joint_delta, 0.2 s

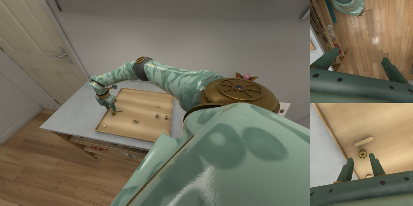R joints 85 25 -109 53 -105 78 81, 583 -251 62, -1 -1 -100, -97 -26 1, 40. L joints 136 61 -109 125 154 -115 99, 350 264 376, 0 0 -100, 0 100 0, 110. Torso joints 386. Base. Head -55 48. Camera 95 -64 601, 38 -55 -74, -82 -57 0

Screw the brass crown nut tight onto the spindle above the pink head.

R480490502485499484504500 L500500500500500500500500 B500500500
